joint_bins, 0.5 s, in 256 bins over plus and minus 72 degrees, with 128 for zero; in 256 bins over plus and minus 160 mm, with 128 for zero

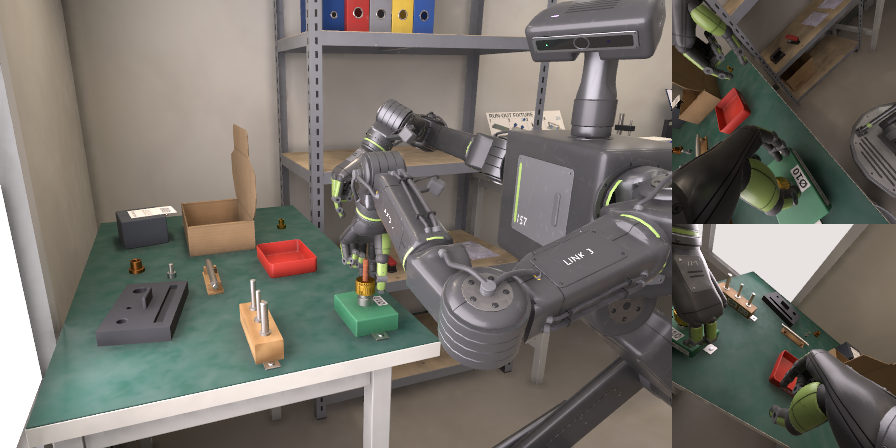R joints 109 77 -89 136 -100 77 -129, 384 -252 138, 0 0 -100, 98 18 0, 16, tips 15 25 124, 15 68 125, 6 44 75, -10 40 67, -21 39 59. L joints 73 16 -65 106 80 -89 -1, 381 -38 63, -2 21 -98, -9 97 21, 43, tips 16 -19 124, 24 -77 125, 6 -77 125, -10 -41 66, -22 -40 59. Torso joints 305. Base. Camera 573 732 417, -15 -94 -29, -99 16 0

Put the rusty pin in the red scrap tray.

128 129 128 128 128 128 128 42 128 128 128 128 128 128 128 128 128 128 128 128 128 128 128 119 140 139 131 132 142 115 122 128 129 128 128 128 128 128 128 128 128 128 128 128 128 128 128 128 128 128
